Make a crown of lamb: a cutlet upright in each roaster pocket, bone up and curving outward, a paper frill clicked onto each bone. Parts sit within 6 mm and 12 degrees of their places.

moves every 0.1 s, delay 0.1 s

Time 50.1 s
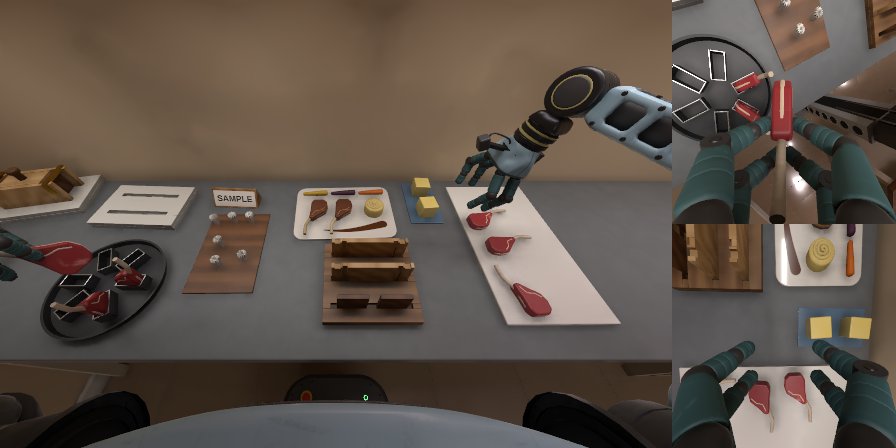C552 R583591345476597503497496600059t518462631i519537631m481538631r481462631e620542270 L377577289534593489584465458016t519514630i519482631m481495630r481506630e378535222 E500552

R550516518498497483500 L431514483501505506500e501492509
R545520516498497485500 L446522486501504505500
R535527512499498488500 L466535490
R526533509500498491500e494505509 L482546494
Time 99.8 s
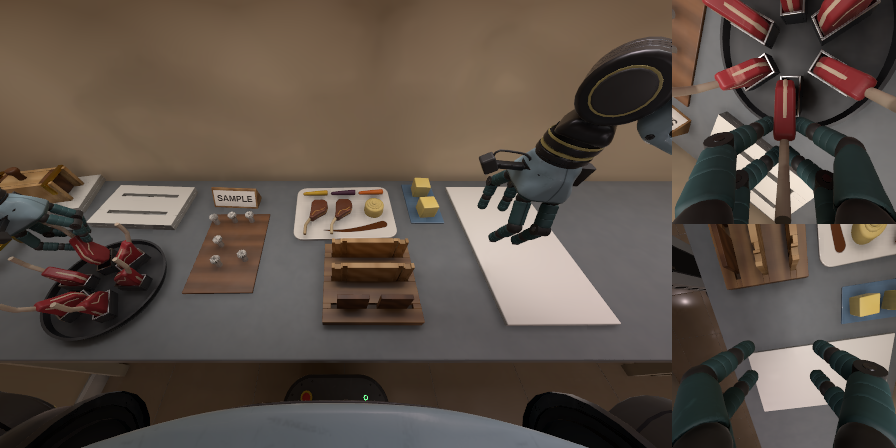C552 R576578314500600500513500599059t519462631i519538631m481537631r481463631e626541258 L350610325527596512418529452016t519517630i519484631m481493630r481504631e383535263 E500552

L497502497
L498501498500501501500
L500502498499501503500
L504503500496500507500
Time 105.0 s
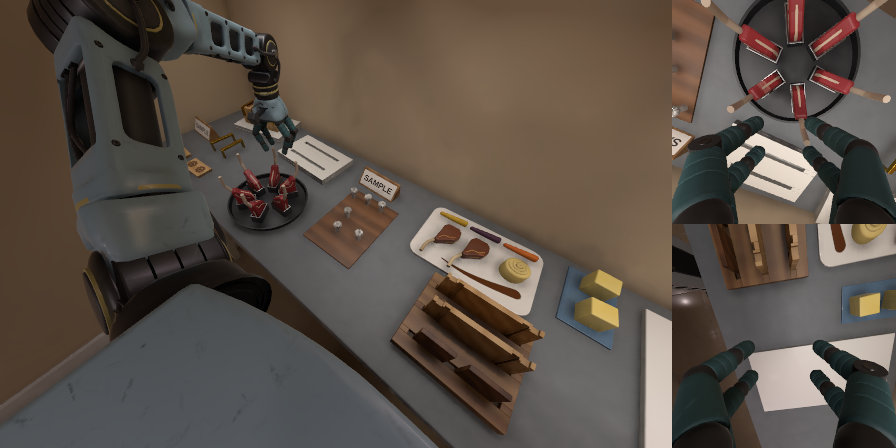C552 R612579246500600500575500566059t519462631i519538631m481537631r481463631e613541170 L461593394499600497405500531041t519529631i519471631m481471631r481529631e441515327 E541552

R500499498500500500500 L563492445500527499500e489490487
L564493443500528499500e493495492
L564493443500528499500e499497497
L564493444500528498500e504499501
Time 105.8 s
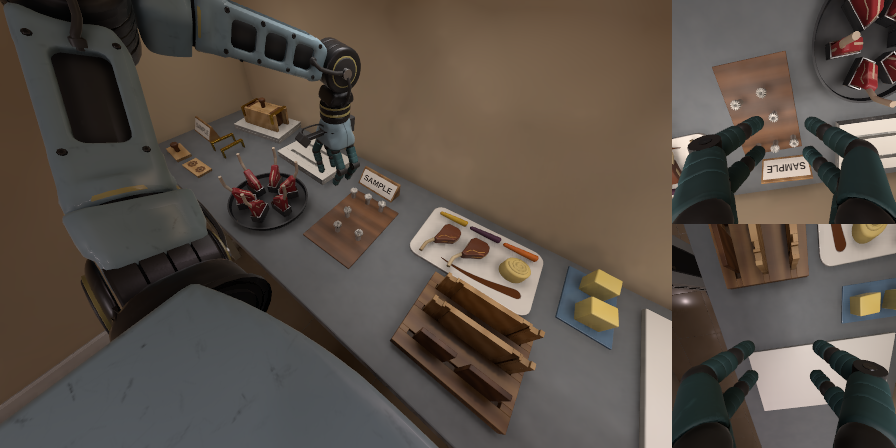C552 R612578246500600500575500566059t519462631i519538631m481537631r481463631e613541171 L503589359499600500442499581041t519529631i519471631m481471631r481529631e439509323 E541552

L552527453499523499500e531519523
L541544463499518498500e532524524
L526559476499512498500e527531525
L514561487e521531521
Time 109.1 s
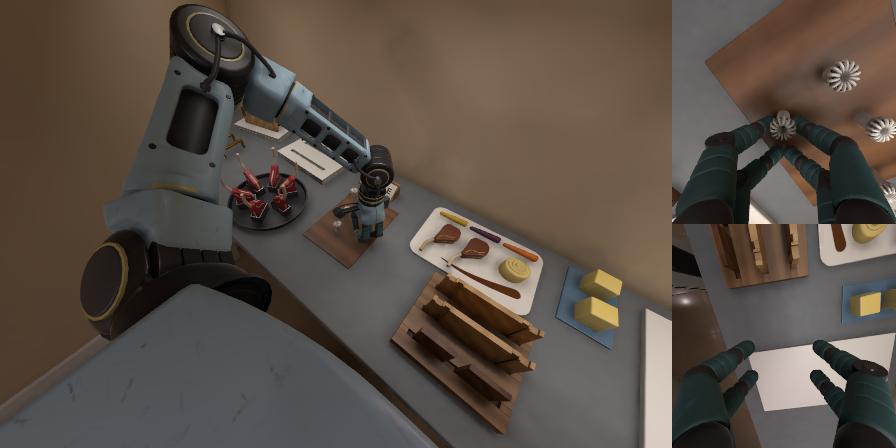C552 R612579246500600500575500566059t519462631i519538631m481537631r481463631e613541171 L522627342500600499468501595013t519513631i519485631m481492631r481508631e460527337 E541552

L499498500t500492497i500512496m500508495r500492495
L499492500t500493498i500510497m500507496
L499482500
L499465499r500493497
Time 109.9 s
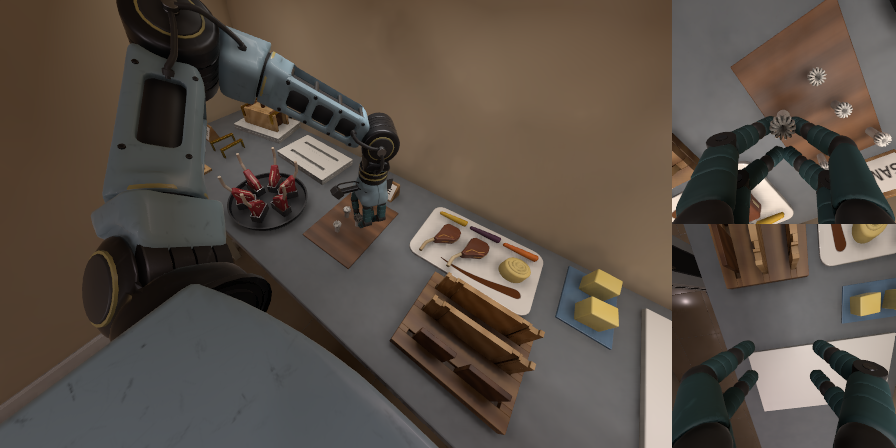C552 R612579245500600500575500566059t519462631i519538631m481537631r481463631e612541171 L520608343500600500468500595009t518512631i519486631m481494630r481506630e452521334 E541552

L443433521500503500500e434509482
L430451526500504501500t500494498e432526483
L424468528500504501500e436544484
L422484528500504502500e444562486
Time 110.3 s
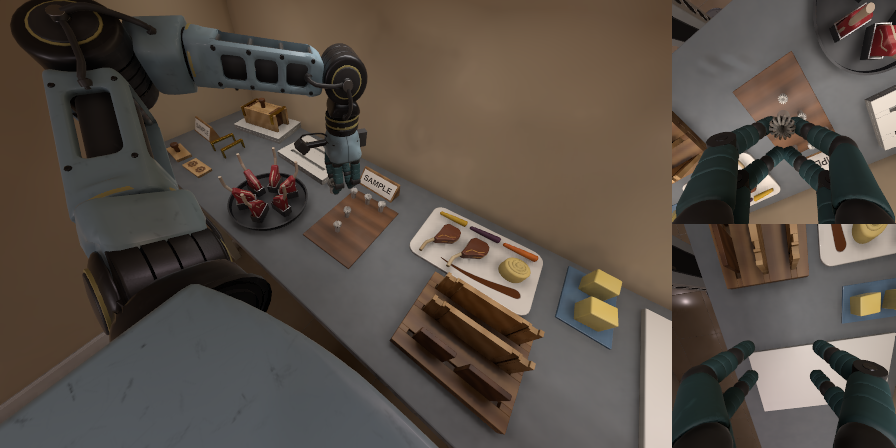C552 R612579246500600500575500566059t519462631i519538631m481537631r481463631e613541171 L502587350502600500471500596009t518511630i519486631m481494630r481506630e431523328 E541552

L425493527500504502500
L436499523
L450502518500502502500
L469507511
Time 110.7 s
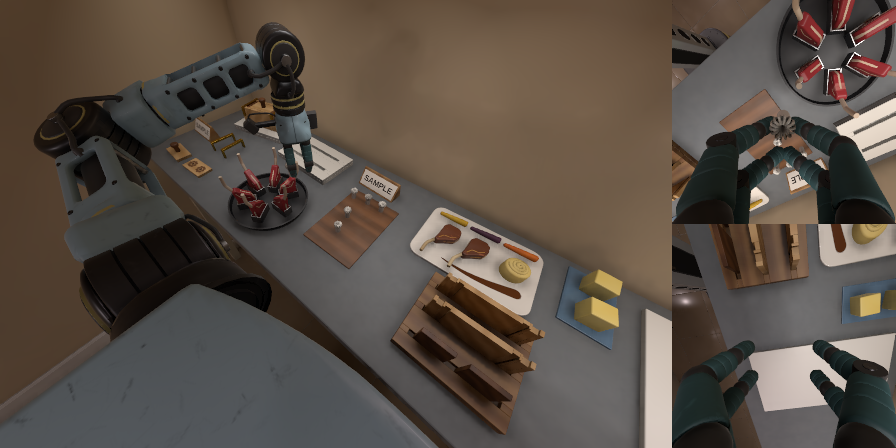C552 R613579246500600500575500566059t519462631i519538631m481537631r481463631e613541171 L478584359502600500475501597009t518511630i519486631m481494630r481506630e414548323 E541552

L484510506501501502500
L495511502
L500509500
hold
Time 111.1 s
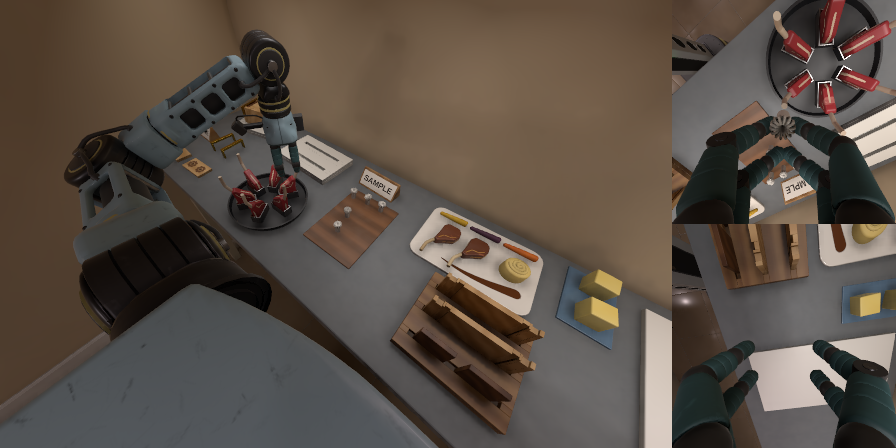C552 R613579246500600500575500566059t519462631i519538631m481537631r481463631e613541171 L473587361501600500476500597009t518511630i519486631m481494630r481506630e413560322 E541552

L500502499500500501500
hold
hold
hold
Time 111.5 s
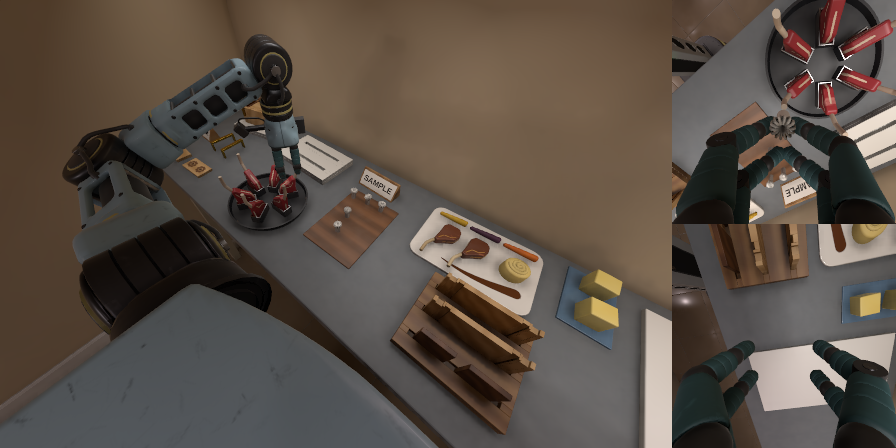C552 R613579246500600500575500566059t519462631i519538631m481537631r481463631e613541171 L473588361500600500476500597009t518511630i519486631m481494630r481506630e413559322 E541552

hold
hold
L500499498
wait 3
L498506499
L496512499
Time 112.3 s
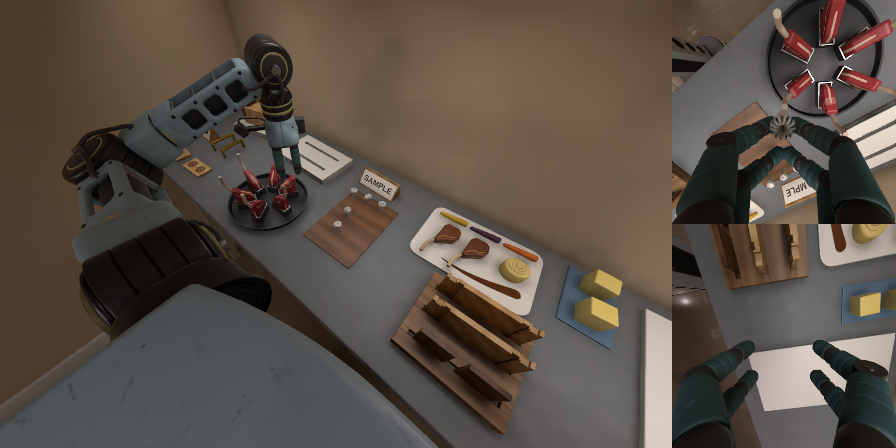C552 R613579246500600500575500566059t519462631i519538631m481537631r481463631e613541171 L473588361500600500476500597009t518511630i519486631m481494630r481506630e413559322 E541552

L497516499
L498515499e497507496
L499513499e497502497
L499510499e498500498
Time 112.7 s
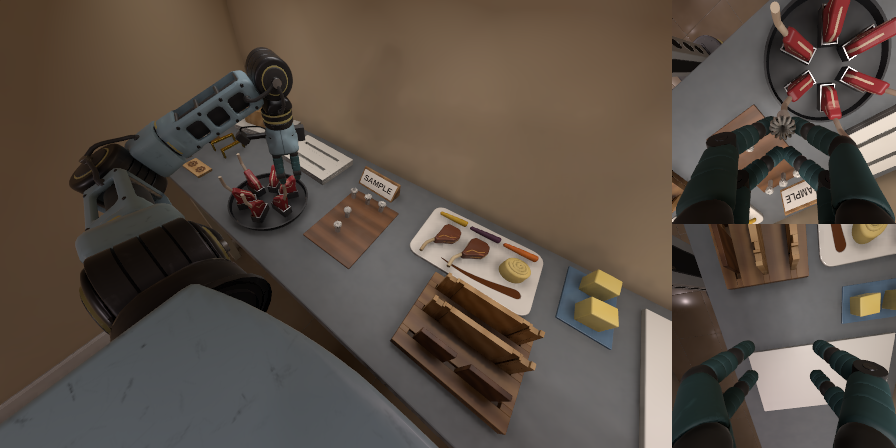C552 R613579246500600500575500566059t519462631i519538631m481537631r481463631e613541171 L472593361500600500476500597009t518511630i519486631m481494630r481506630e413563321 E541552

L499507499e498500498
L500506499
L500505499
L499504499
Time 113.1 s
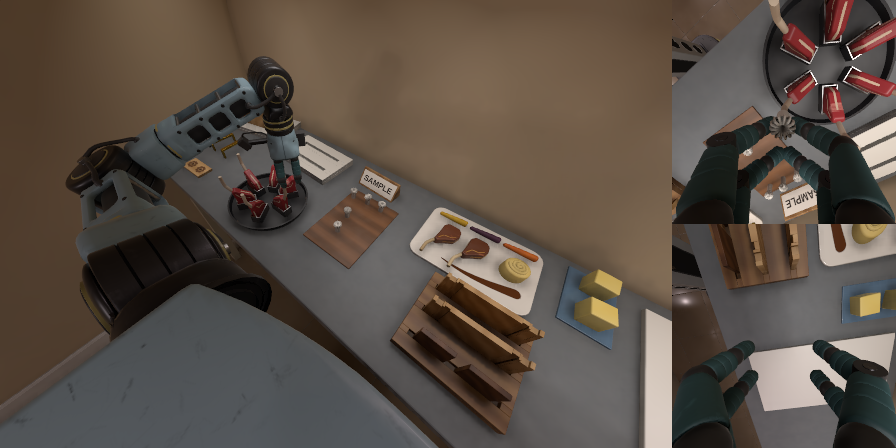C552 R613579246500600500575500566059t519462631i519538631m481537631r481463631e613541171 L472596361500600500476500597009t518511630i519486631m481494630r481506630e412563320 E541552

L499502499
hold
hold
L500503499i500512495m500509495r500490495
L500506499t500492497i500515494m500512494r500488494
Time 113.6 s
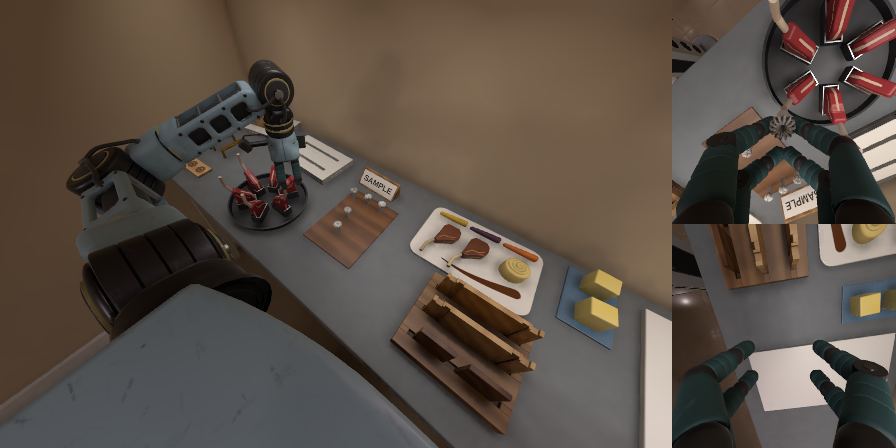C552 R613579246500600500575500566059t519462631i519538631m481537631r481463631e613541171 L472597361500600500476500597009t518511630i519486631m481494630r481506630e412564320 E541552

L499509499t500491497r500487494
L499510499
L499509498
L500508498
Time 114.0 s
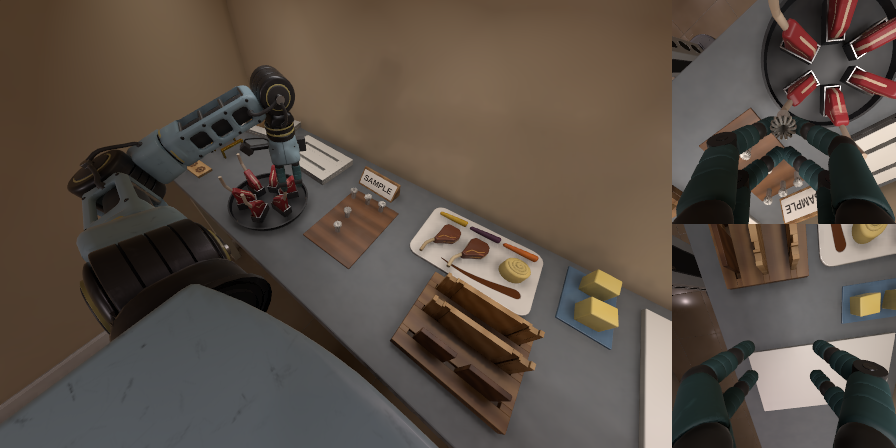C552 R613579246500600500575500566059t519462631i519538631m481537631r481463631e613541171 L472599361500600500476500597008t518511631i519487631m481494630r481505630e412565319 E541552

hold
hold
L498500500
L498496501
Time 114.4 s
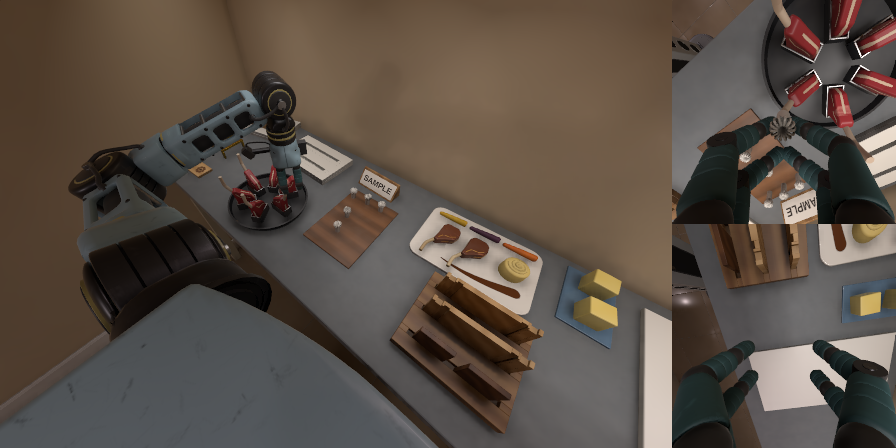C552 R613579246500600500575500566059t519462631i519538631m481537631r481463631e613541171 L472601361500600500476499597008t518511631i519487631m481494630r481505630e411565320 E541552

L498492501
L499489500
L499490499
hold
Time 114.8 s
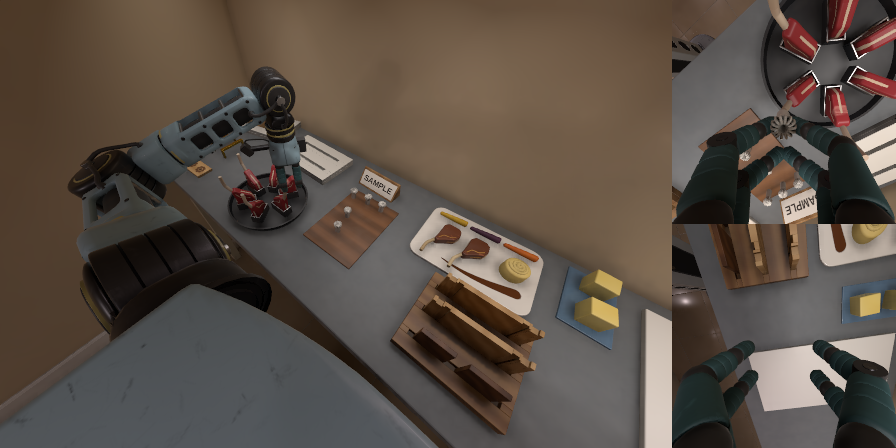C552 R613579246500600500575500566059t519462631i519538631m481537631r481463631e613541171 L472599361500600500476500597008t518511631i519487631m481494630r481505630e412565319 E541552

hold
hold
hold
L500505499
L500509498
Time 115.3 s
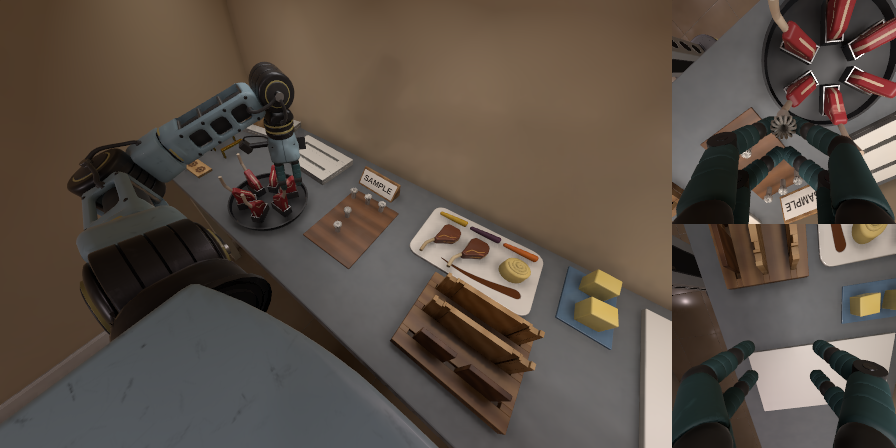C552 R613579246500600500575500566059t519462631i519538631m481537631r481463631e613541171 L472597361500600500476500597008t518511631i519487631m481494630r481505630e412564320 E541552

L500509498
hold
hold
hold
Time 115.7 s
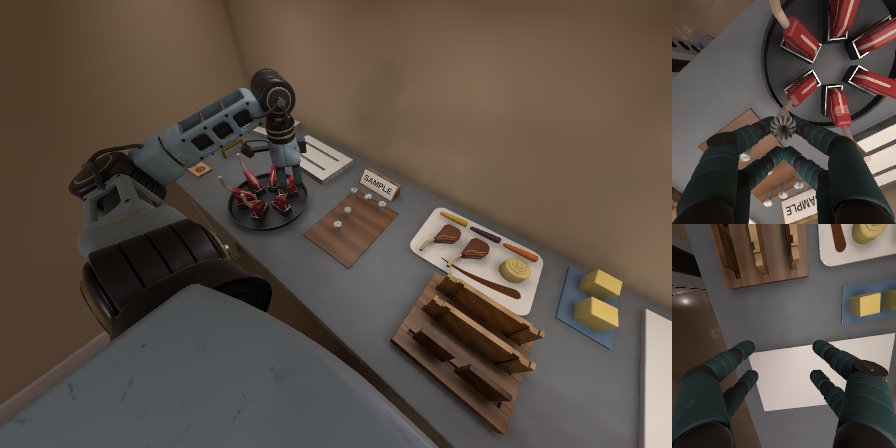C552 R613579246500600500575500566059t519462631i519538631m481537631r481463631e613541171 L472600361500600500476500597008t518511631i519487631m481494630r481505630e412565319 E541552

Lt500495498i500507497m500506497r500494497
Lt500499500i500499500m500501500r500501500
Lt500502500i500498500m500498500r500502500
Lt500505500i500497500m500496500r500504500
Lt500511500i500491500m500487500r500513500
Lt500518500i500482500m500480501r500521501
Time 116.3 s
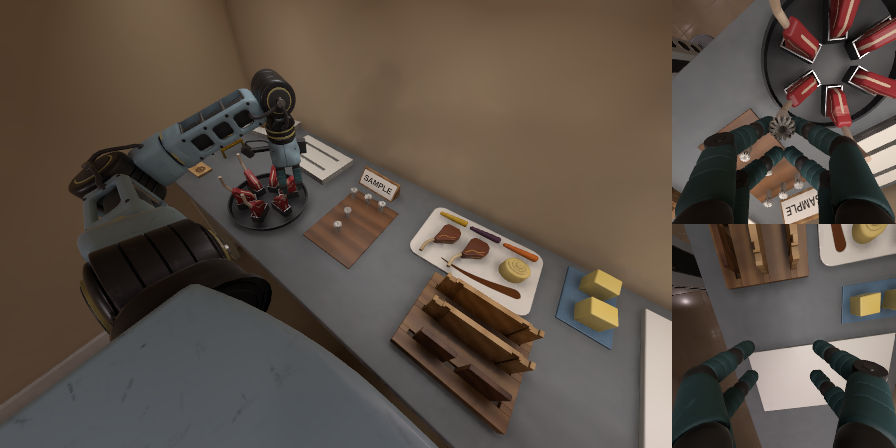C552 R613579246500600500575500566059t519462631i519538631m481537631r481463631e613541171 L472600361500600500476500597013t518513631i519484631m481492630r481508630e412565319 E541552

Lt500513500i500488500m500482501
Li500494500
hold
Lm500497500
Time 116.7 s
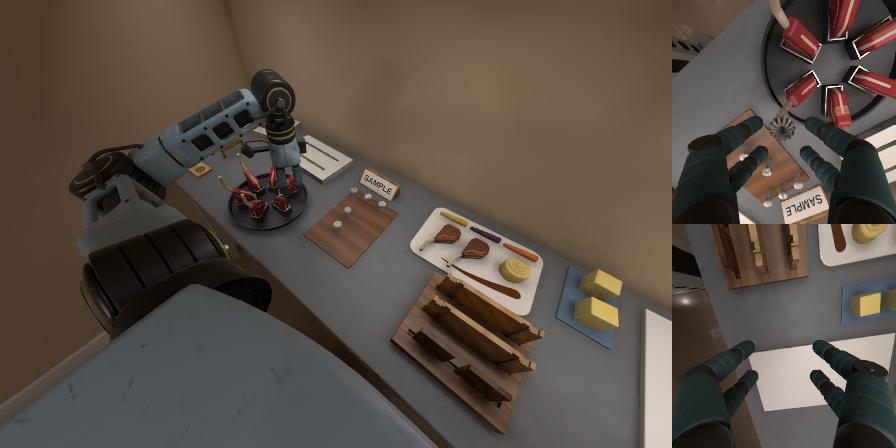C552 R613579246500600500575500566059t519462631i519538631m481537631r481463631e613541171 L472600361500600500476500597043t518529631i519470631m481473631r481527631e412565319 E541552

L499495499
L499486499
L500474499
L502464499500501500500
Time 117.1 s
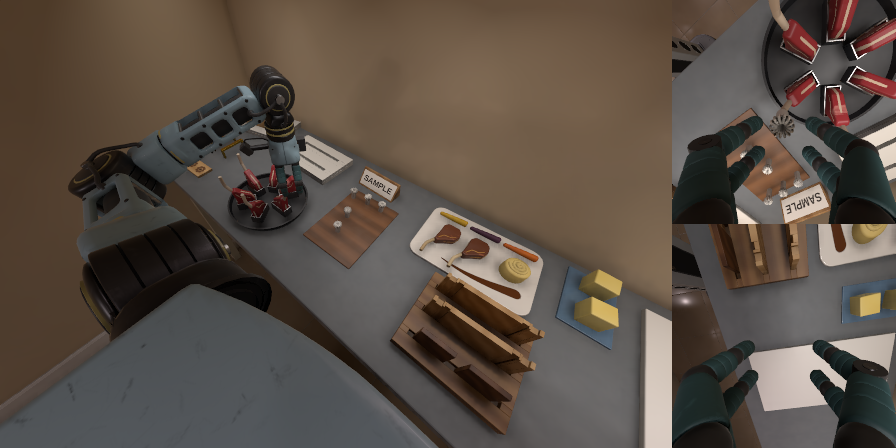C552 R613579246500600500575500566059t519462631i519538631m481537631r481463631e613541171 L472598361500600500476500597043t518530631i519470631m481471631r481529631e412565319 E541552

L510464499500507500500
L524475499500516500500
L544487500500528500500e520419513
L564494501500541500500e542408517
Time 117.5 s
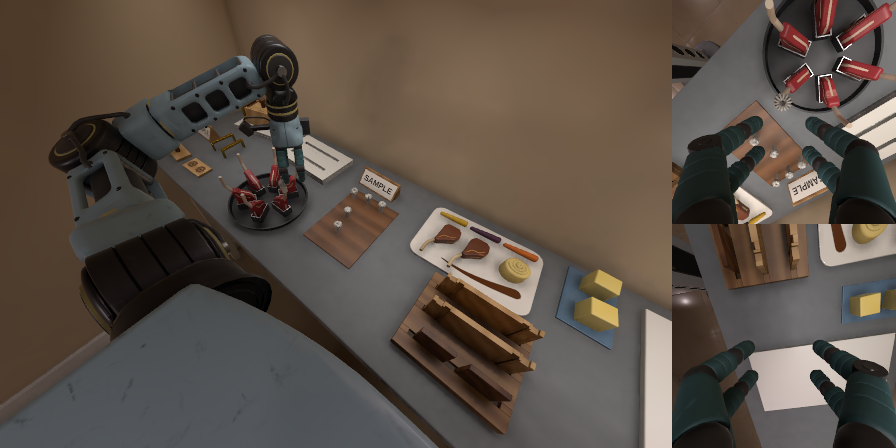C552 R613579246500600500575500566059t519462631i519538631m481537631r481463631e613541171 L477588361499600500487500599043t518530631i519470631m481471631r481529631e413554322 E541552

L579498501500550499500e564415520
L589499501500556499500e578437521
L593502500500558498500e584461520
L593504500500558498500e586481518
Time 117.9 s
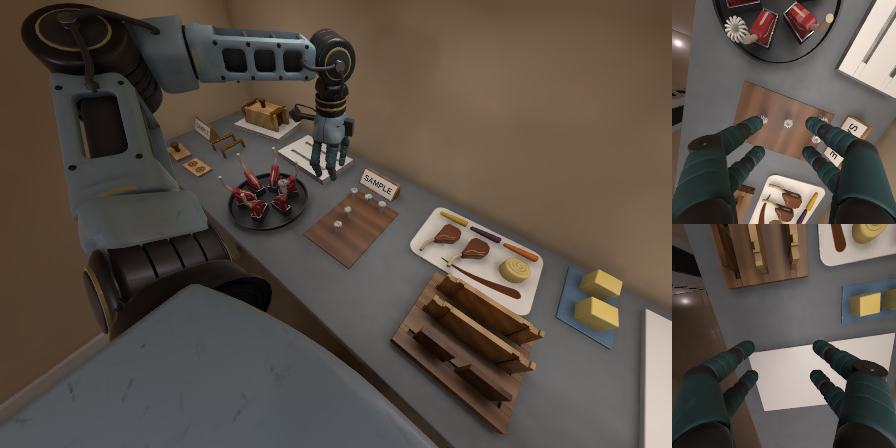C552 R613579246500600500575500566059t519462631i519538631m481537631r481463631e613541171 L502586363498600500542501591043t518530631i519470631m481471631r481529631e431525329 E541552

L588515499499555498500
L578531499499550498500
L561550499500539498500
L540565500500526497500
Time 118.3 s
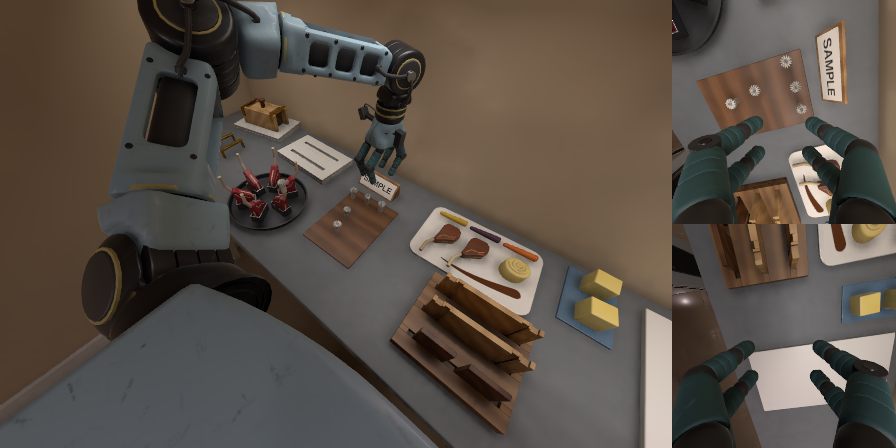C552 R612579246500600500575500566059t519462631i519538631m481537631r481463631e613541171 L530592363498600499587502550043t518530631i519470631m481471631r481529631e459521334 E541552

L520565500501514498500
L506553500
L500534499e506517505
L499517499
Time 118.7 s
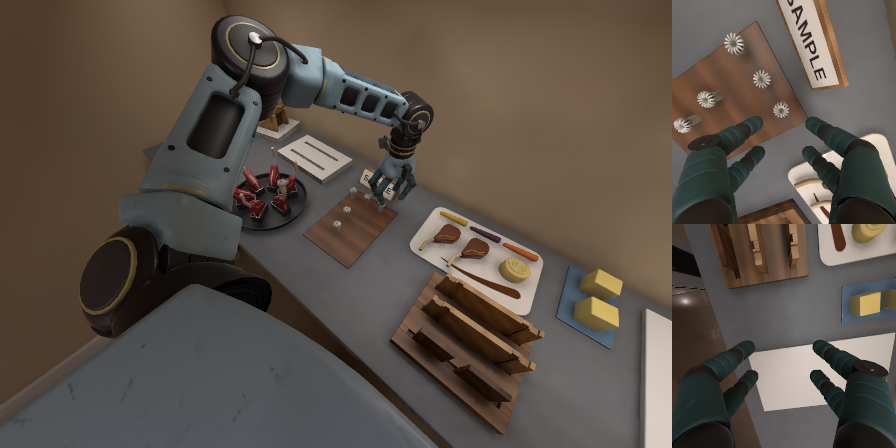C552 R612578245500600500575500566059t519462631i519538631m481537631r481463631e612541170 L538612363499600500594501534043t518530631i519470631m481471631r481529631e471529337 E541552

hold
L499502500500500499500
hold
hold
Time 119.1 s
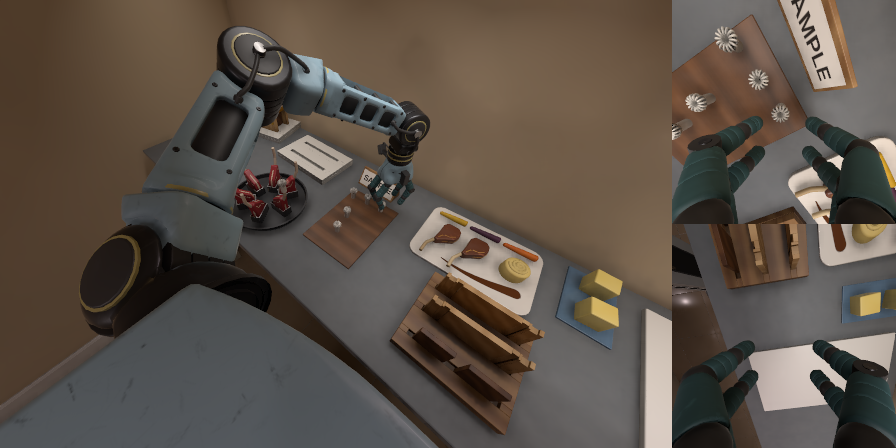C552 R612579245500600500575500566059t519462631i519538631m481537631r481463631e613541171 L538615363500600500594500534043t518530631i519470631m481471631r481529631e472532338 E541552

hold
L499499499
L498502498t500495500i500505500m500505500r500494500
L497508496500501500500
L495517495t500495500i500505500m500505500r500494500
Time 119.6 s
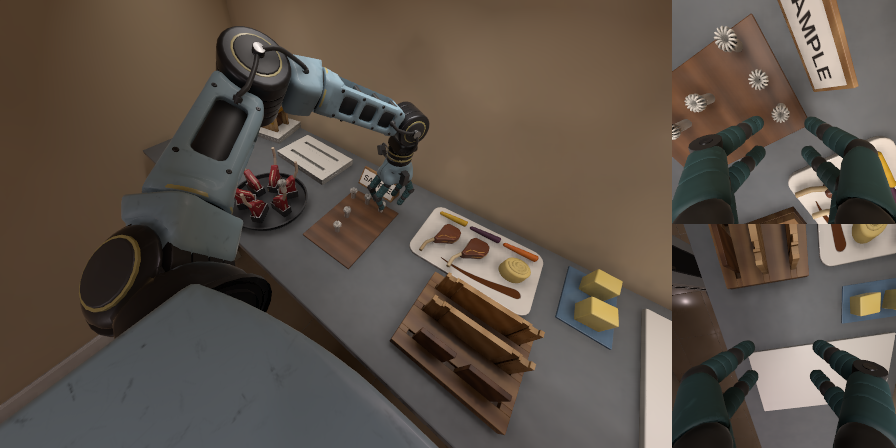C552 R612579245500600500575500566059t519462631i519538631m481537631r481463631e613541171 L538615363500600500594500534039t518527631i519472631m481473631r481526631e471532338 E541552

L495519496t500495500i500505500m500505500r500494500
Lt500495500i500505500m500505500r500494500e503503500
L498506499t500495500i500505500m500505500r500494500
Lt500495500i500505500m500505500r500494500
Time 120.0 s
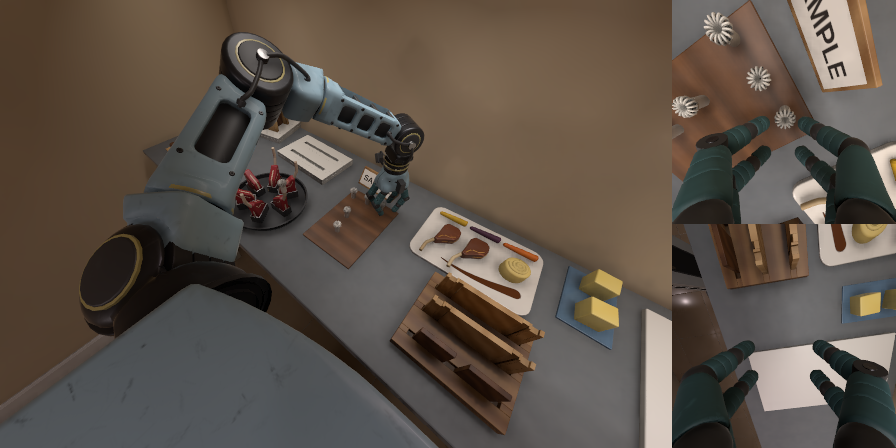C552 R612578245500600500575500566059t519462631i519538631m481537631r481463631e613541171 L537621362500600500594500533027t518521631i519478631m481478631r481519631e472533338 E541552

Lt500495500i500505500m500505500r500494500
Lt500495500i500505500m500505500r500494500
Lt500495500i500505500m500505500r500494500
Lt500501500i500501500m500505500r500494500
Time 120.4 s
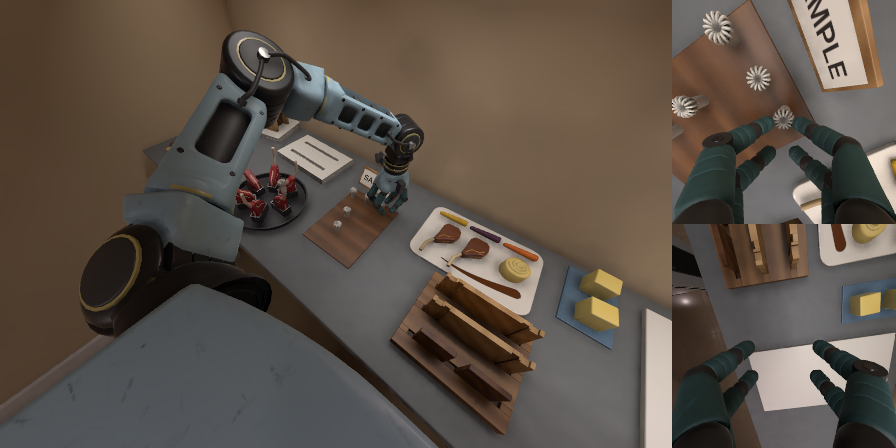C552 R612578245500600500575500566059t519462631i519538631m481537631r481463631e613541171 L537621362500600500594500533018t518516631i519482632m481484631r481513631e472533338 E541552

Li500500499m500505500r500494499
Lm500505500r500494499
L498500500m500505500r500496500
Lt500499500m500505500
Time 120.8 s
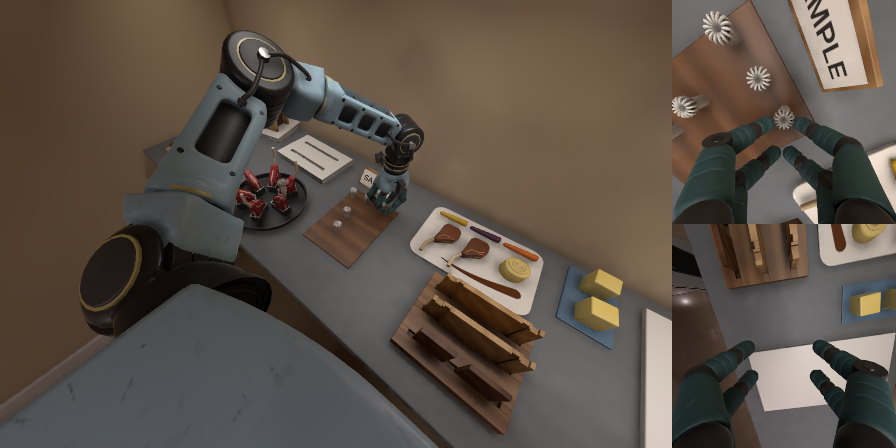C552 R612578245500600500575500566059t519462631i519538631m481537631r481463631e613541171 L537621362500600500594500533019t518518631i519482631m481490631r481506631e472533338 E541552

Lm500505500
L499500499t500497499i500503499m500503498r500496498
Lt500494498i500508498m500508496r500491496
Lt500496499i500506499m500505497r500494497
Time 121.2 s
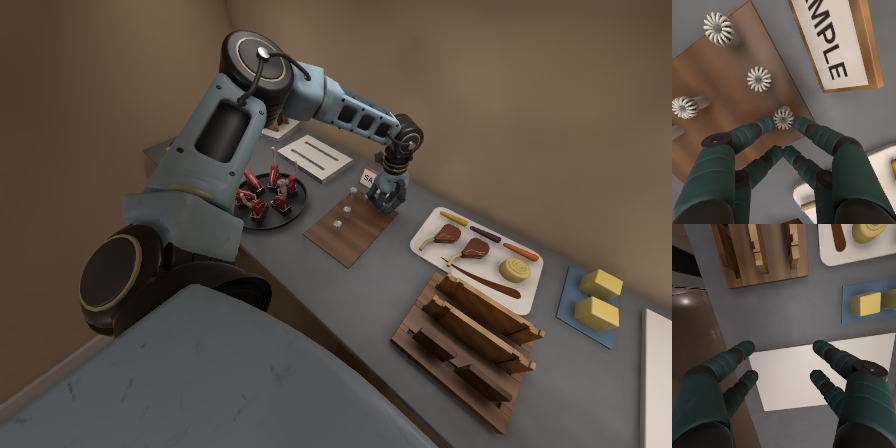C552 R612578245500600500575500566059t519462631i519538631m481537631r481463631e613541171 L537621362500600500594500533017t518516631i519483631m481492631r481505631e472533338 E541552

Lt500498499i500503499m500503498r500497498
Lt501500500i500501500m500501500r500499500
L499500500t500502500i500498500m500499500r500502500
Lt500504500i500496500m500497500r500504500
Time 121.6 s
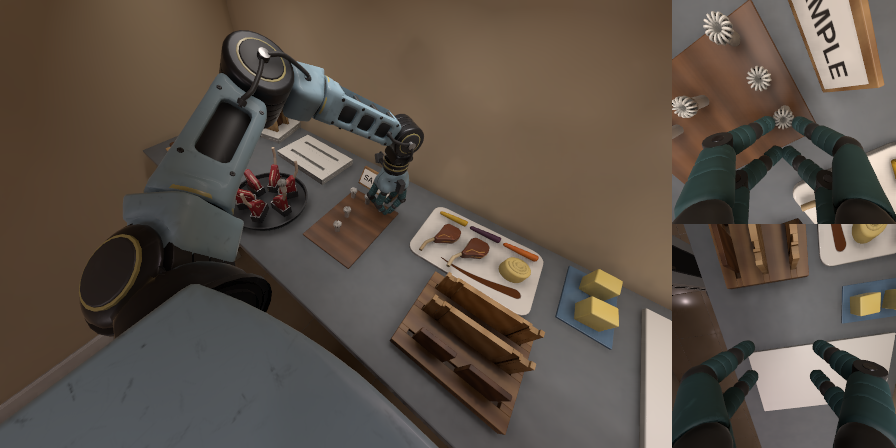C552 R612578245500600500575500566059t519462631i519538631m481537631r481463631e613541171 L537621362500600500594500533017t519516631i519483631m481491631r481505631e472533338 E541552

Lt500505500i500494500m500495500r500505500
Lt500515500i500484500m500480500r500523500
Lt500510500i500489500m500481500
Li500495500
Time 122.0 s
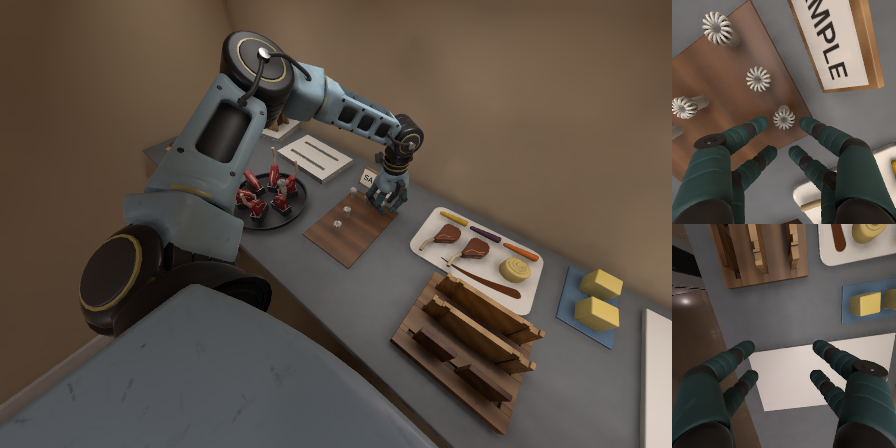C552 R612578245500600500575500566059t519462631i519538631m481537631r481463631e613541171 L537621362500600500594500533038t519527631i519473631m481480632r481518632e472533338 E541552

hold
hold
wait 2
L497499500 B500500499
L494499501500499499500 B500500496
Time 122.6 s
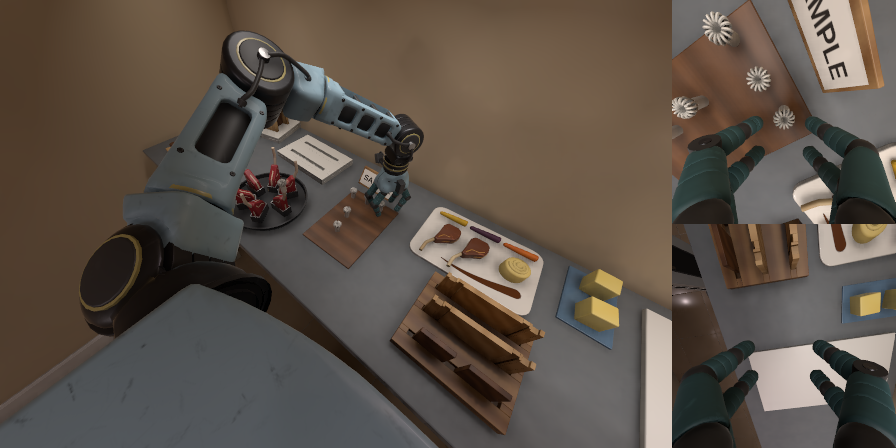C552 R612578245500600500575500566059t519462631i519538631m481537631r481463631e613541171 L537621362500600500594500533043t519529631i519471631m481470631r481530631e472533338 E541552

L489499502500498499500 B500500491
L484500504500497500500 B500500486
L479500505500496500500 B500500483
L476499506500495500500 B500500480
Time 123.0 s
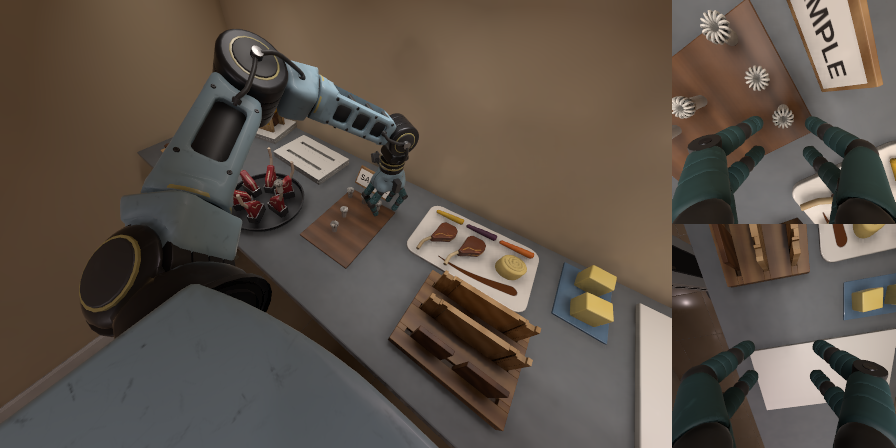C552 R612578245500600500575500566059t519462631i519538631m481537631r481463631e613541171 L534621363501600500594499535043t519529631i519471631m481470631r481530631e469532338 E541552

L474499505500495500500 B500500479
L474499505500495500500 B500500479
L475499505500495500500 B500500481
L478500504500496500500 B500500483
